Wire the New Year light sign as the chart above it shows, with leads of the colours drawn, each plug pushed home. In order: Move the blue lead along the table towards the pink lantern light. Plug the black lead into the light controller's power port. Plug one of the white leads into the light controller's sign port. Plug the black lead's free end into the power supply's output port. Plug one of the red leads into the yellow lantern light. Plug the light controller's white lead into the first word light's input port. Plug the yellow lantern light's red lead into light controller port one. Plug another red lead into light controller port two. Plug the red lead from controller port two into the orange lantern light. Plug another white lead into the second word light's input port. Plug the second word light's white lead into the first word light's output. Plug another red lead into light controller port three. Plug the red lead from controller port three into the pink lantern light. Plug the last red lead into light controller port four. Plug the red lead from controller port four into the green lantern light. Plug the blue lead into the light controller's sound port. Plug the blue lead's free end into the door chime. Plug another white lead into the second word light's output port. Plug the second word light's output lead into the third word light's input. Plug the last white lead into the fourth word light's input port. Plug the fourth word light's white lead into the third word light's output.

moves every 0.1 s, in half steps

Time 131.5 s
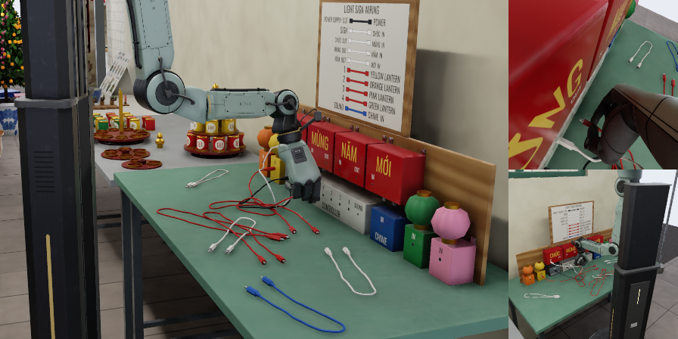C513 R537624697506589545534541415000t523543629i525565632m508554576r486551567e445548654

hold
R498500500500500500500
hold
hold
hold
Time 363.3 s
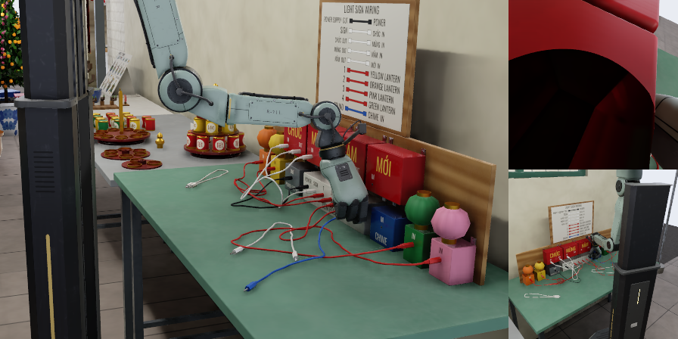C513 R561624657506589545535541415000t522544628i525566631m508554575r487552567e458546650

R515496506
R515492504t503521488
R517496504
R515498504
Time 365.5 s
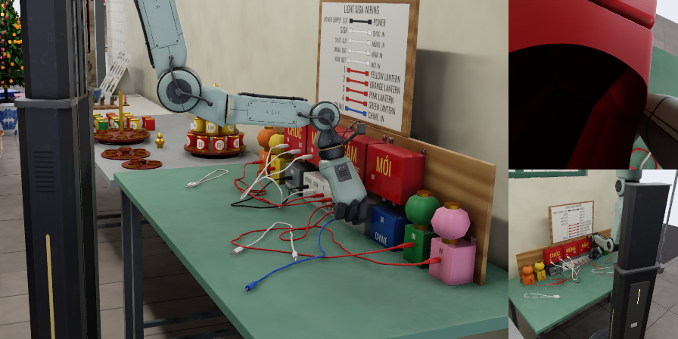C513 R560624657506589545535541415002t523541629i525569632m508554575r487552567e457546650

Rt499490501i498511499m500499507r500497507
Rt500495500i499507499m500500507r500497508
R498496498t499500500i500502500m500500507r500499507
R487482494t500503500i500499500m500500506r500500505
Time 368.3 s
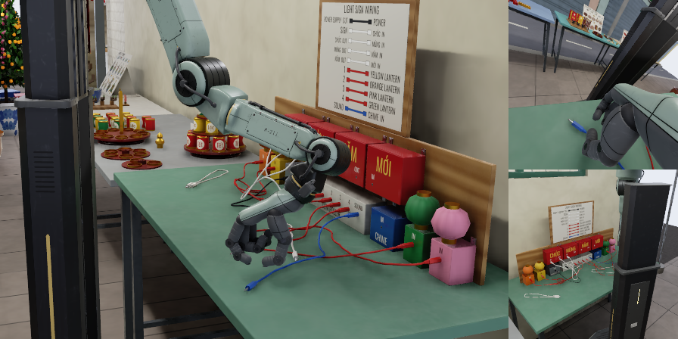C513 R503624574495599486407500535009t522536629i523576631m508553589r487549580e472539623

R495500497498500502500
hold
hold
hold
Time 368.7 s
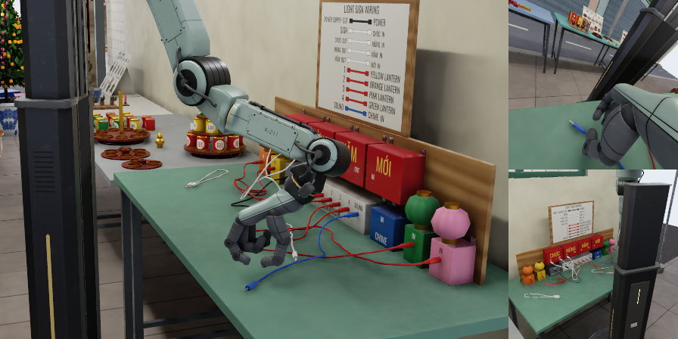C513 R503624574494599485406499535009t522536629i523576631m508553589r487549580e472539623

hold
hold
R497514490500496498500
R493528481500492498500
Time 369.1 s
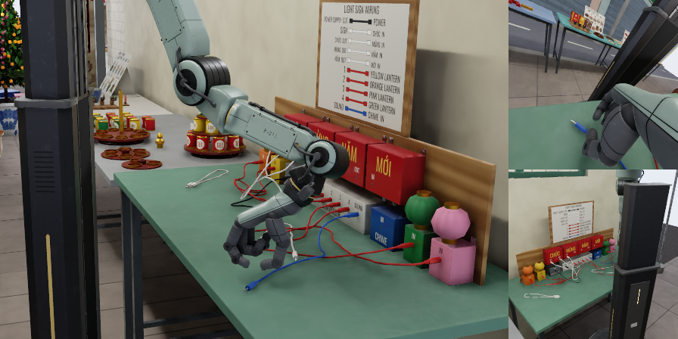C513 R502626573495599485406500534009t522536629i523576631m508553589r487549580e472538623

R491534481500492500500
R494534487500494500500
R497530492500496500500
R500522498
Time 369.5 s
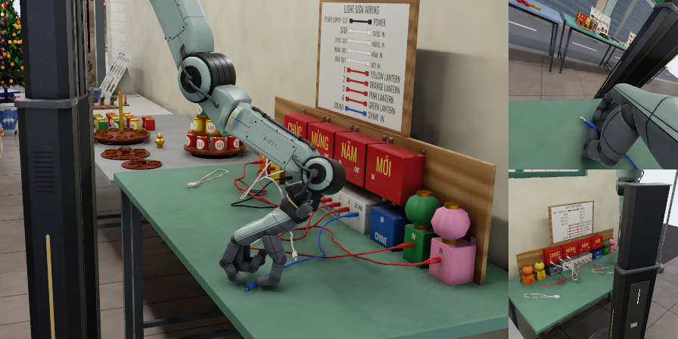C513 R501634570495599485405500530009t522536629i523576631m508553589r487549580e475536619

R500510500
hold
hold
R500502500t500502500i500496500
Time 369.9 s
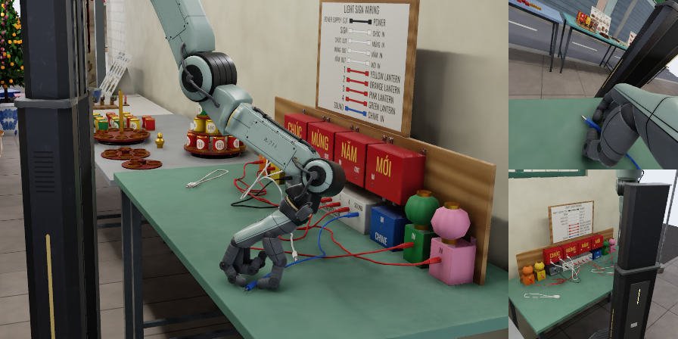C513 R501634570495599485405500530009t522536629i523576631m508553589r487549580e476536619

Rt500503500i501495500
Rt500503500i501495500
R500502500t500503500i501495500
Ri500495500
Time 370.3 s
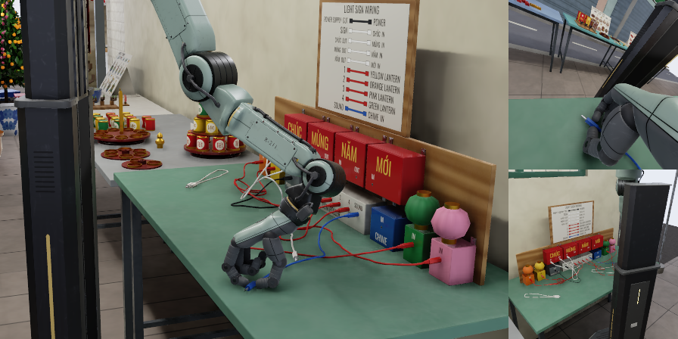C513 R501634570495599485405500530002t522540628i525570630m508553589r487549580e476536619

Rt500502500i500495500
Rt500503500i500495500
Rt500502499i500497499
Rm500500498r500500498
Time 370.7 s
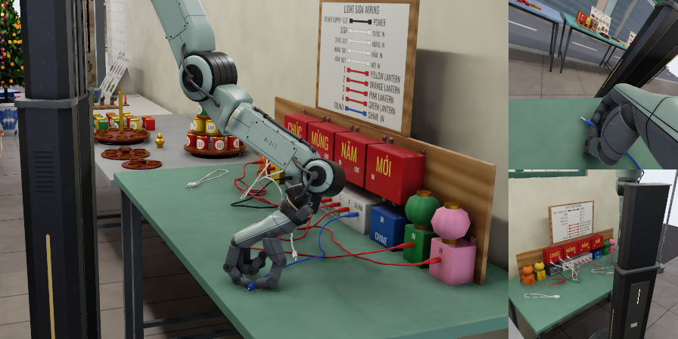C513 R501634570495599485405500530000t522541628i525567631m508553589r487549580e476536619

Rt501504498i501496498
Rm500500497r500500497
R500502500
hold
hold
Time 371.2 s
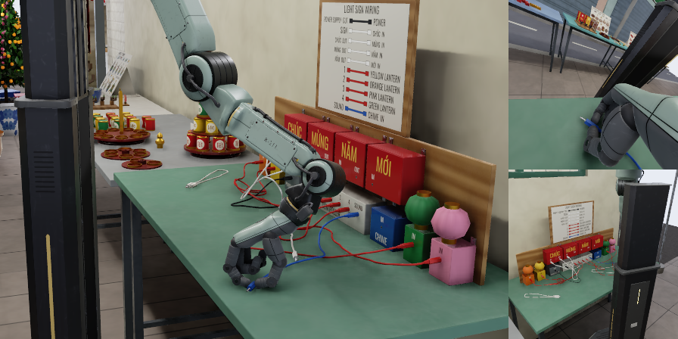C513 R501634570495599485405500530000t523541628i525566630m508553586r487549576e476536619

R518494495500492498500
R537486493499482496500
R551478491497474496500
R555476492497468494500t500504499i500496498m500500499
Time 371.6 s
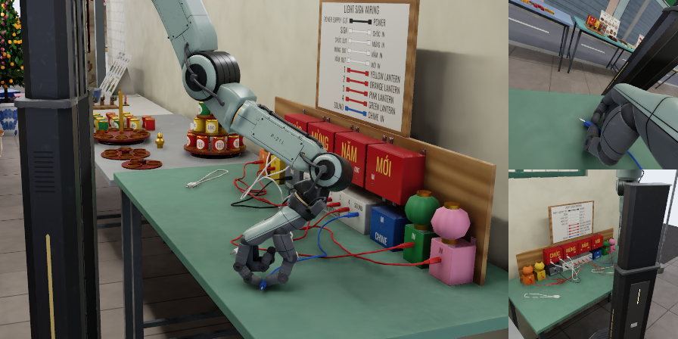C513 R508632568499599484402502518000t523542628i525566630m508553586r487549576e478535620

R554478496497464492500t500505499r500501499
R548480499499464492500i501495498m500500499
R547482503499464494500t500506498i501494497m500500499r500500499
R545484506499462492500t501507497i502493496r500500499
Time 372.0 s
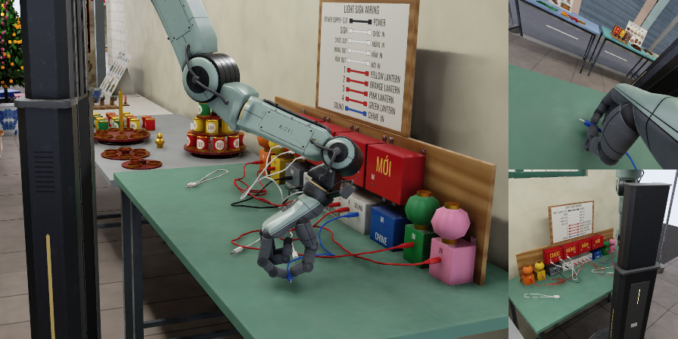C513 R520627568509598484401507491000t522542628i525566631m508553585r487549575e477537625

R544488510499462492500t501508497i502492496m500500498r500500498
R540490512499464492500m500500497r500501497
R539490515501464492500t501509496i501491495m500500496r500500497
R537492517501464494500r500501497
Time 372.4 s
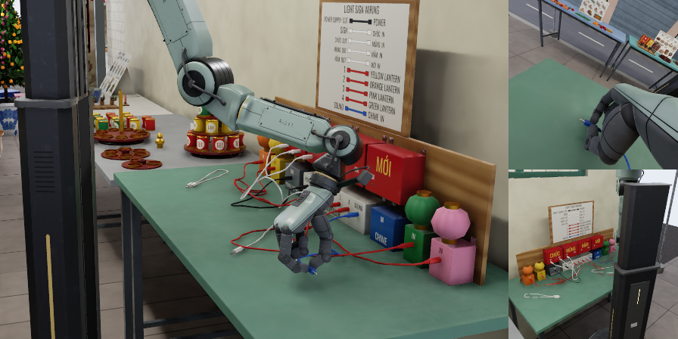C513 R529625571518598489408513463000t523543629i526565631m508553581r487550572e473540630

R535492517501464494500t501510495i501490494m500500497r500501497
R533492521503464492500m500501497r500501497
R532492524503464492500t501511495i502489494m500501497r500501498
R528494526503464493500t501510495i502490494r500501498
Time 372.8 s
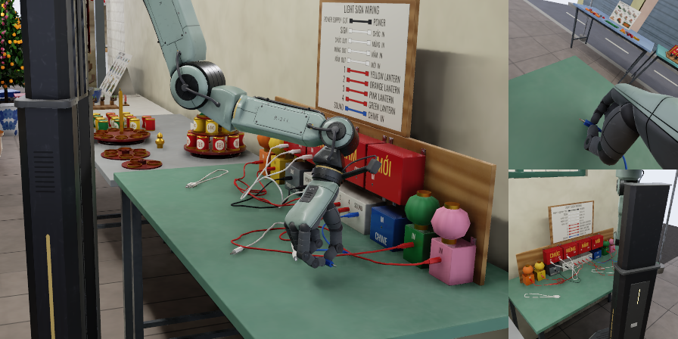C513 R537623575525597496422518440000t523543629i525565631m508554578r487551569e468542634

R526494528503464493500m500500498
R524494529505464493500
R523494531505464493500
R521494533505464493500
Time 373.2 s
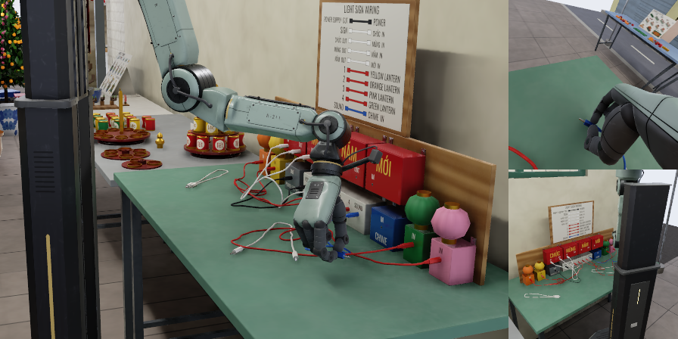C513 R543621582529596507443523421000t522543629i525565631m508554576r487552568e463544638

R519494534505464493500
R517496536505464495500t502511494i502489493
R514496538505464495500t501510495i501490494
R514496538507462495500t501510495
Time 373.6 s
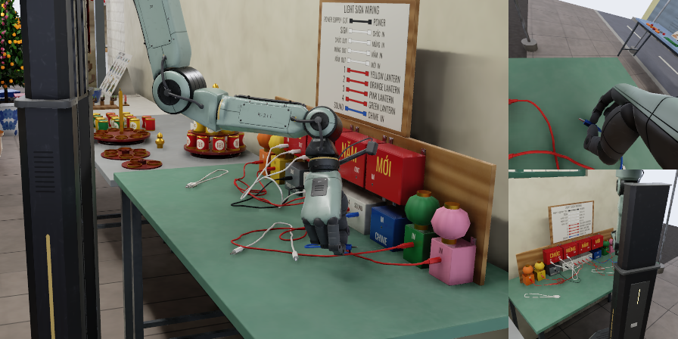C513 R547621590529594517464527411000t523543629i527565631m508554576r487552568e457546641

R514496538508464497500t501511494i501489493
R514496540508464497500t502513493i503487492
R517496544508464497500t502510495i502490494m500501500
R517498544508464497500t502511494i502489493
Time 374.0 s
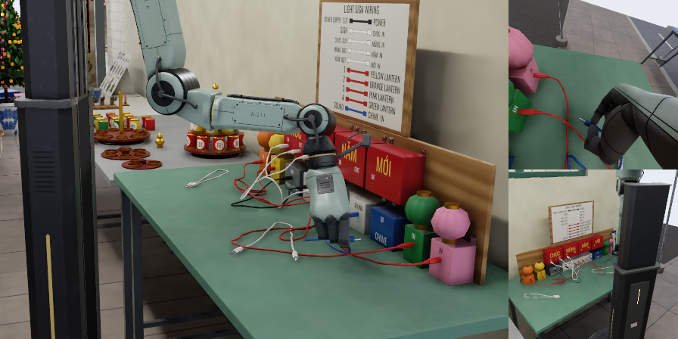C513 R550619601523592531494533406000t523543629i525565631m508554576r487552568e454547642

R519502546508464499500t501510495i502490494
R521502549506464499500t502512494i503488493
R526504553506464499500t501511494i502489493
R529508558508464501500t501513493i500487492
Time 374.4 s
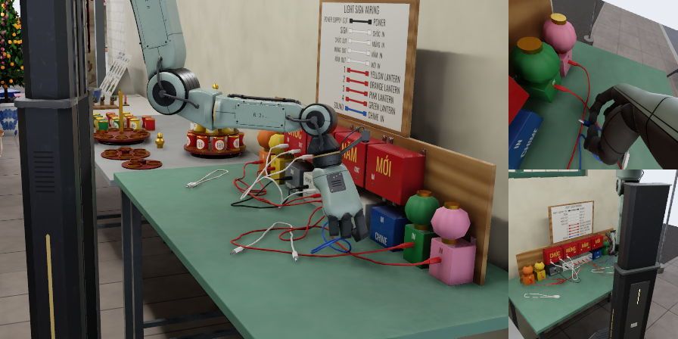C513 R554620612514591540521537409000t523543629i530564631m508554576r487552568e455547643

R534514566508472501500t502516491i498486491
R538516569504480499500t504518490i503484489
R533516560502490500500t504520489i502482488
R525510545t504522487i503480486
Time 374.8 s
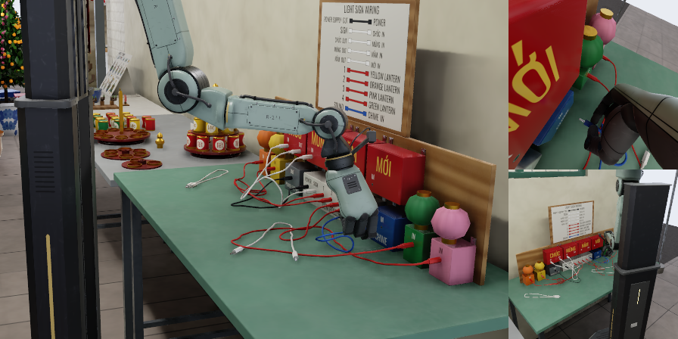C513 R562623626506589545535540415000t522543629i525565631m508554576r487552568e461545644

R511504523
R501502506t504520488i504482487
Rt503518490i503483489
Rt502514493i502487492m500500499r499501498
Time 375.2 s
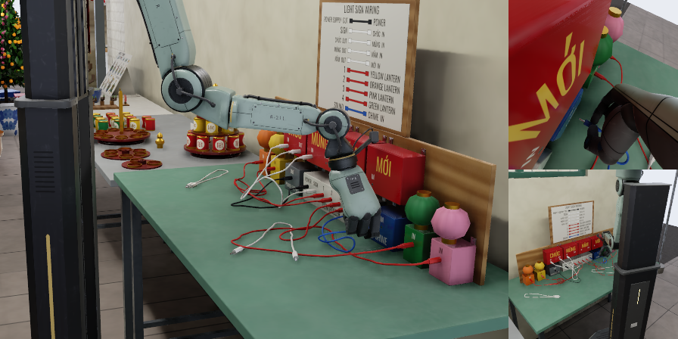C513 R563624629506589545534541415000t523543629i525565631m508554576r487552568e462545644

Rt502510494i502491494
Rr500500499
Ri500490494r500499501
hold
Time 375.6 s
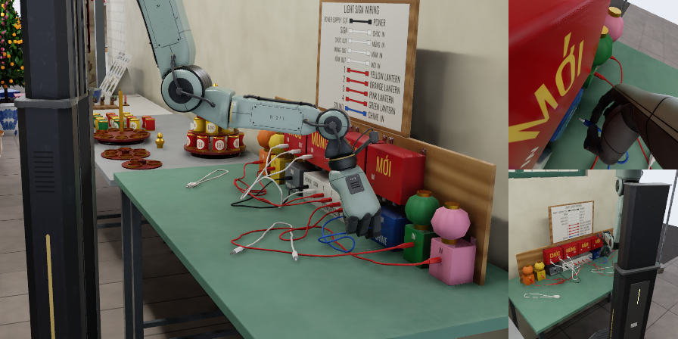C513 R563624629506589545534541415000t523543629i526565631m508554575r486552566e462545644

hold
hold
hold
hold
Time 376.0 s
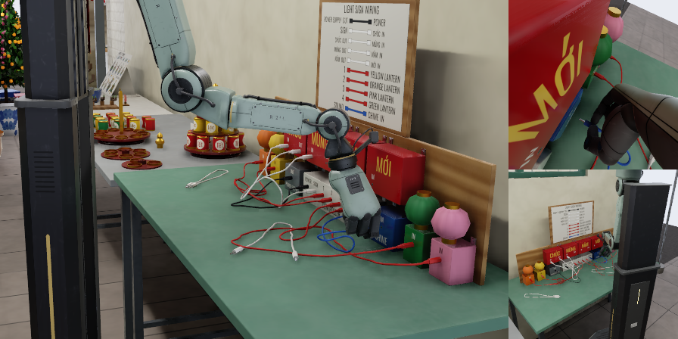C513 R563624629506589545534541415000t523543629i525565631m508554575r486552567e462545644

hold
R515502506
R526502510
R524500509
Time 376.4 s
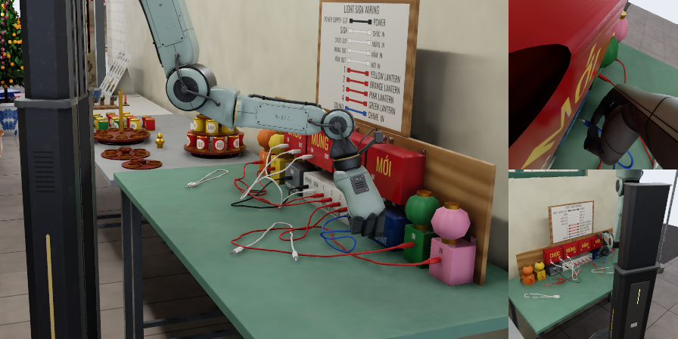C513 R566624631506589545534541415000t523543629i525565631m508554575r486552567e465544644

R513500504
R508500503
R507498503
hold
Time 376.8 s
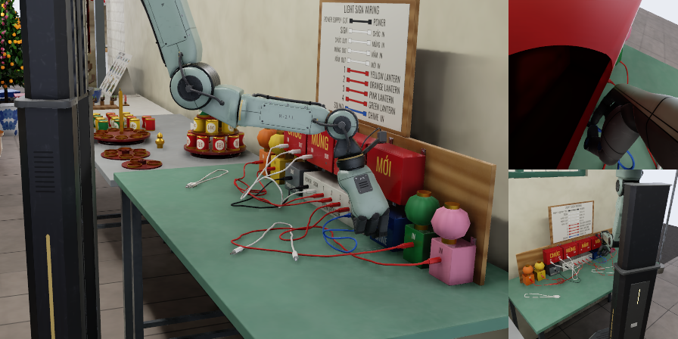C513 R568624631506589545534541415000t523543629i525565631m508554575r486552567e467544644

hold
R504500501t502511495i502491495m500500501
Rt502513494i502489493
R506498501t503515492i503487491
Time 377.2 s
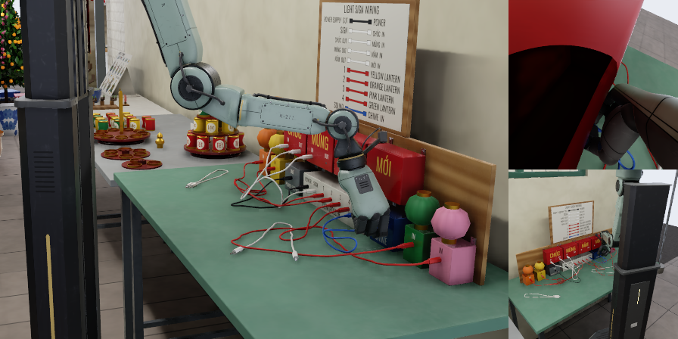C513 R568624631506589545534541415000t523543629i525565631m508554576r486552567e467544644

R510498503t503517491i503485490
R513498504t504519489i504483488
R513498504t504521488i504481487
R513498504t504522487i504480486
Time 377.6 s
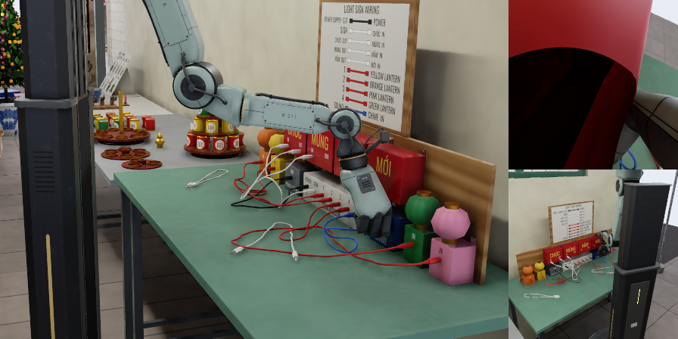C513 R569624632506589545534541415000t522543629i525565631m508554576r486552567e469543644

R515498504
R517496506
R519494505
R519498507
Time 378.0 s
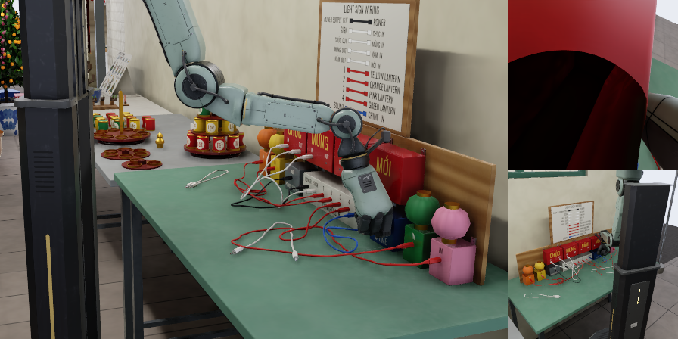C513 R570624632506589545534541415000t521543629i525565631m508554576r486552567e470543644

R522500509
R515496506
R515492504t504521488
R515494504
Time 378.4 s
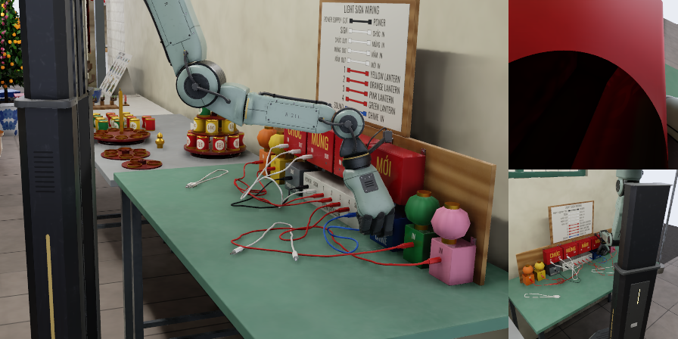C513 R571624632506589545534541415000t521544629i525565632m508554576r486552567e471543644

R515496506
hold
hold
R507498503
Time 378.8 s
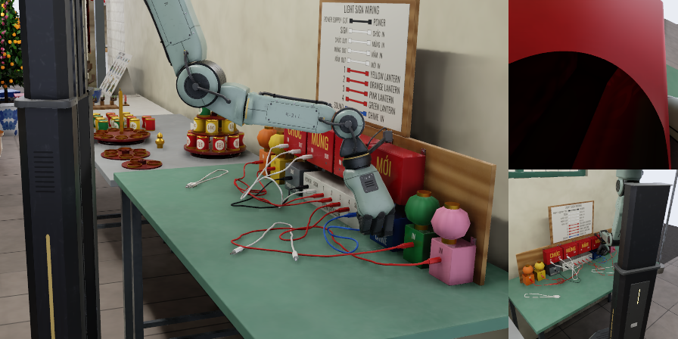C513 R571624632506589545534541415000t521544629i525565632m508554576r486552567e471542644

R502498502
R496500499
R492502497
Rt504519489i504481487
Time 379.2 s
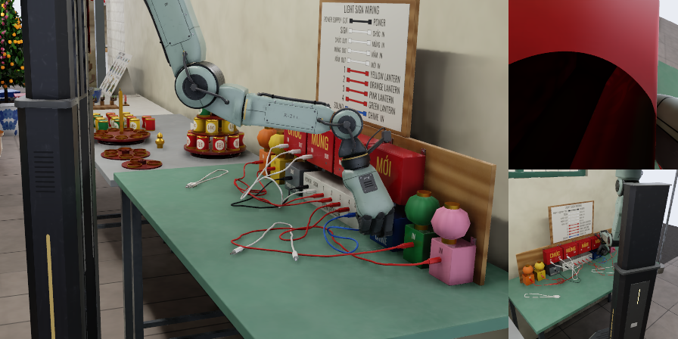C513 R571624632507589545535541415000t522544629i525565632m508554576r486552567e469543644

Rt503520488i504481486
R494500499t503521487i504480485
hold
Rt502516491i503484489
Rt501506497i501494497
R496500499t500499500i499500500
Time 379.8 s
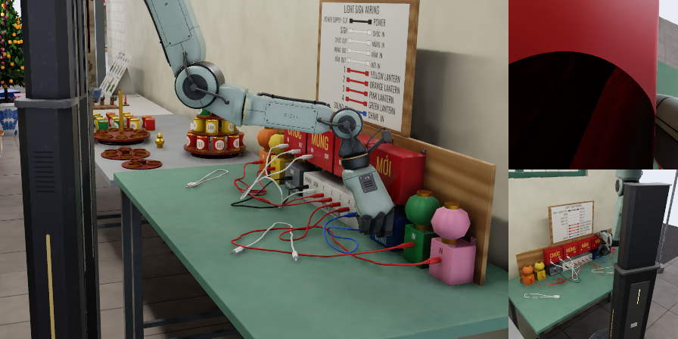C513 R571624632506589545535541415000t522543629i525565632m508554576r486552567e469543644

Ri500501500
Rt500499500i500501500
Rt499499500i500501500
Rt500496500i500503500
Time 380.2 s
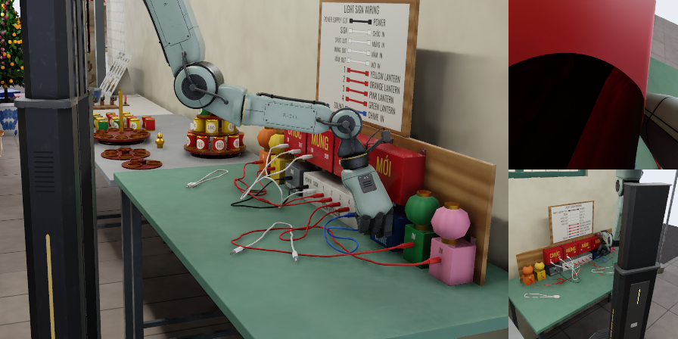C513 R570624632506589545534541415000t522542629i525567632m508554576r486552567e469543644

Rt500492500i499509499m500499504r500499504
Rt500491501i498511499m500498508r500499506
R500500500t500496500i499507499m500498509r500499506
R498498498t500501500m500499508r500499507
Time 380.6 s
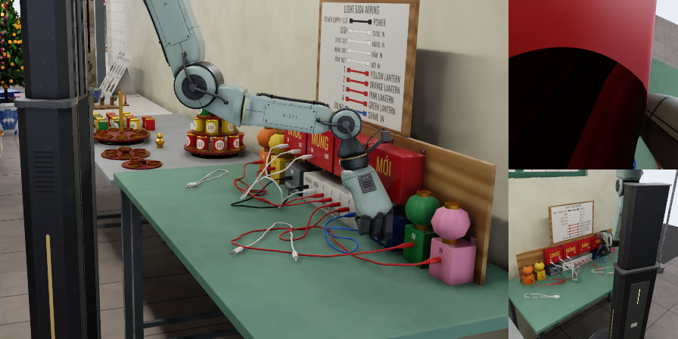C513 R570624632506589545534541415012t522534629i524577631m508552584r486550573e469543644

R485482496i500499500m500500506r501499506
R467466493r501498505
R440460491500498500500
R418458492502492500500
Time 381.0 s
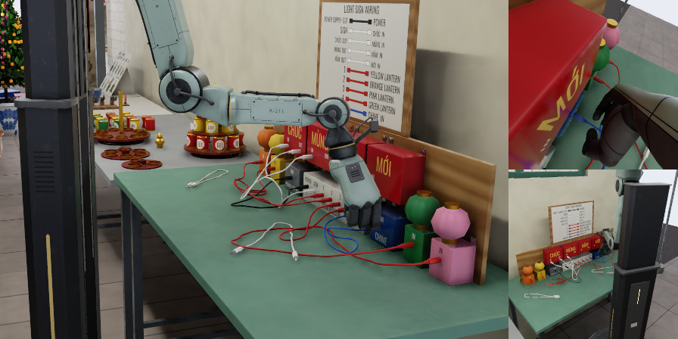C513 R561617630506589545536540416009t522536629i524576631m508552589r487548579e460546645

R405470500507478503500
R400486507509464505500
R399498515509454507500
R402502524511448508500
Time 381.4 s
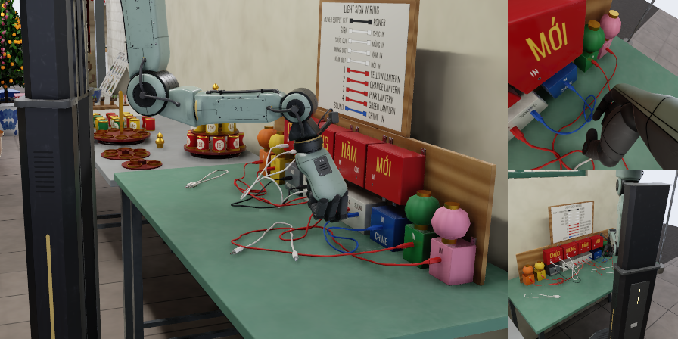C513 R538614633490586549556546431009t522536629i524576631m508552589r487548579e443548647

R408502538512442510500
R412500549510436513500
R422500560508434513500
R431502567506434511500
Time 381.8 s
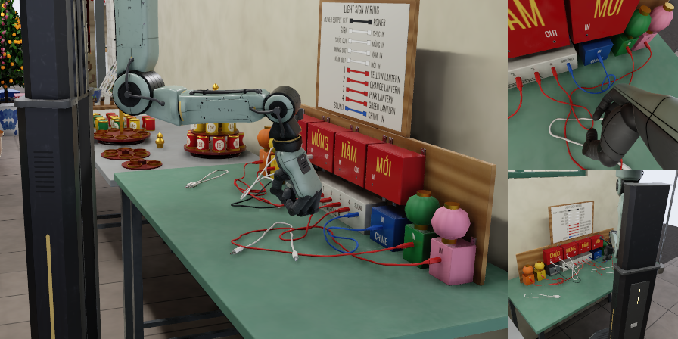C513 R519613644461582542576554466009t522536629i524576631m508552589r487548579e434548650

R435502570506432511500
R437500570504432512500
R441500569503432510500
R443500569503432508500
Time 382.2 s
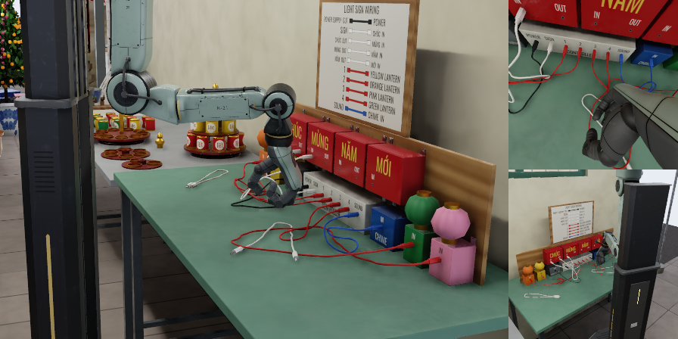C513 R504613658440578517580560507009t522536629i524576631m508552589r487548579e430548650

R443500567501432506500
R443500567501432504500
R445502567502432500500
R445502569504432499500
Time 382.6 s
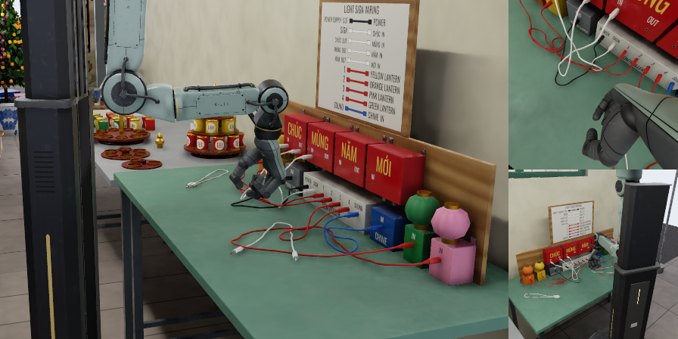C513 R492614671439577483565561545009t522536629i524576631m508552589r487548579e426548647

R448502570508434499500
R452502572510434497500
R456502575512434496500
R459504577514434496500
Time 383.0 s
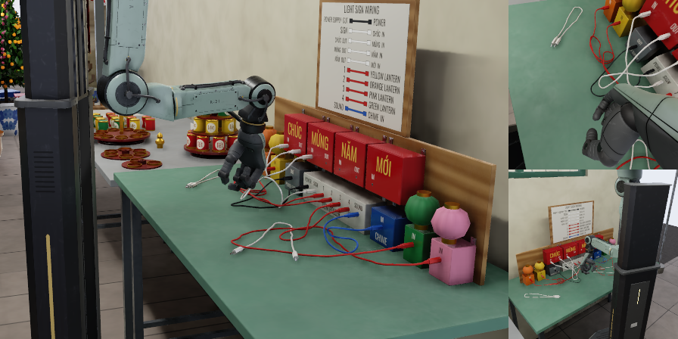C513 R483614686456580460535556575009t522536629i524576631m508552589r487548579e425548644

R463506578516436496500
R465506580518436497500
R465504582520436501500
R466504584523436503500
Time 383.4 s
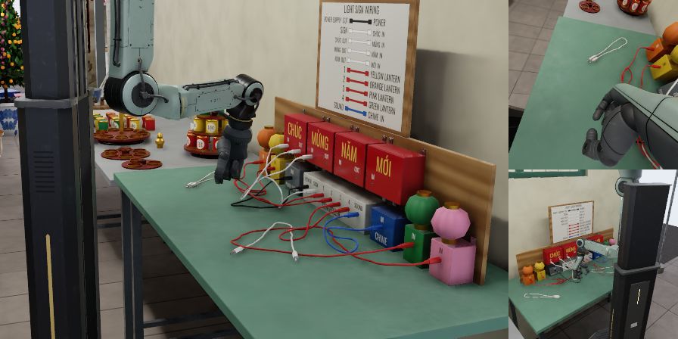C513 R476615703479586454495546589009t522536629i523576631m508552589r487548579e430548644

R466506584525438504500
R464506586525438508500
R462506588526438510500
R463506590524438515500
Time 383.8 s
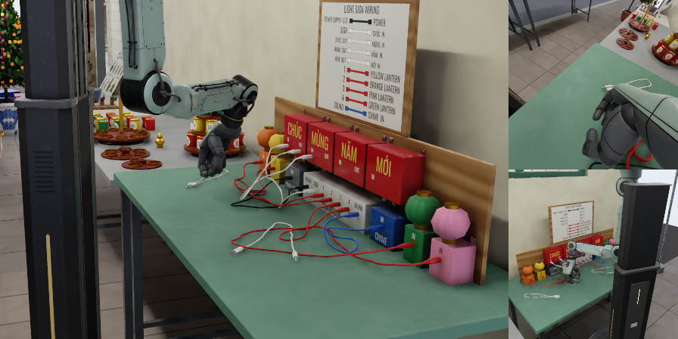C513 R469617722494593463451529582009t522536629i523576631m508552589r487548579e438548651

R463508594523440517500
R466508596521442519500
R471510589517450518500
R476512582514460516500
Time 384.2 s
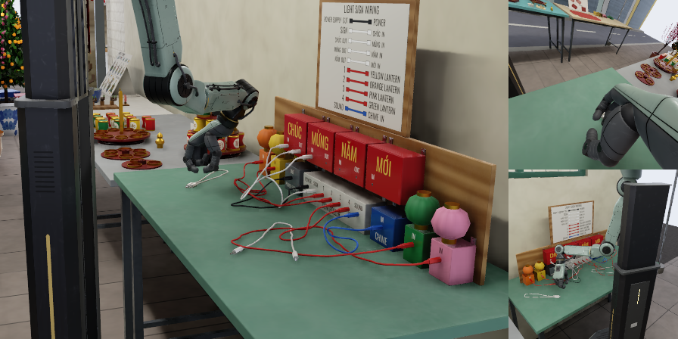C513 R462619742495596473419512557009t522536629i523576631m508552589r487548579e448546668

R480512574512466514500
R485512565508474513500
R488512558506480511500
R490510556505482509500
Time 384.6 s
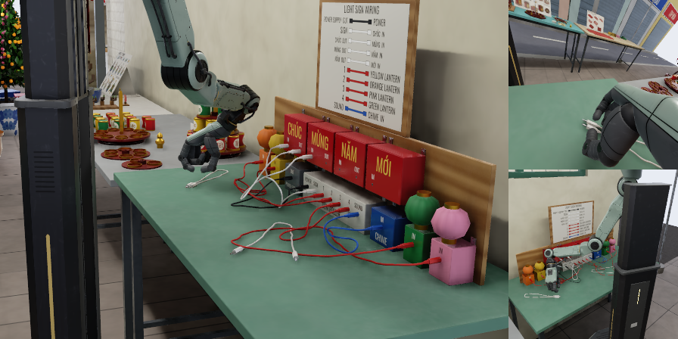C513 R459622756491597477409502541009t522536629i523576631m508552589r487548579e456539687

R491510550505488505500
R493510546
R496506529
hold
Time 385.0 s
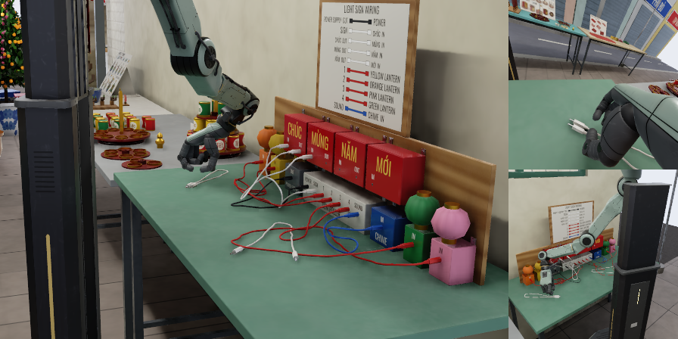C513 R457624764491597477407500537009t522536629i523576631m508552589r487548579e460531700

hold
hold
hold
hold
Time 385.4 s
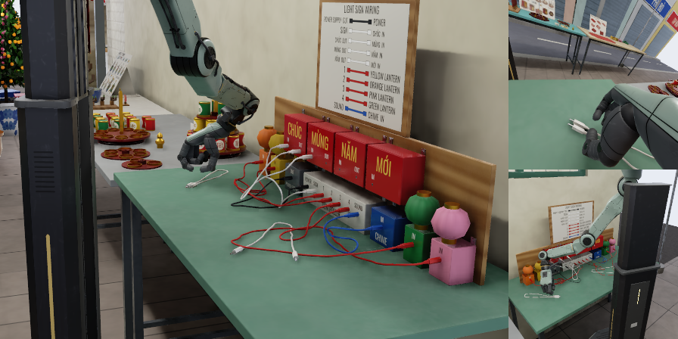C513 R457624764491597478407500538009t522536629i523576631m508552589r487548579e460532700

hold
R495504480
R490510461
R488520447500498500500
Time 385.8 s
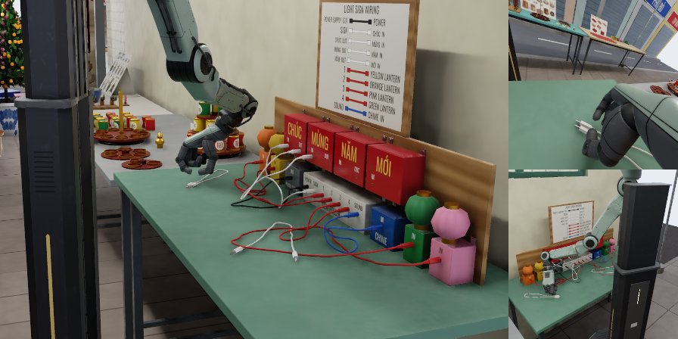C513 R456626758491597478407500537009t522536629i523576631m508552589r487548579e458535695

R488524445
R489528451
R491530463
R495528477
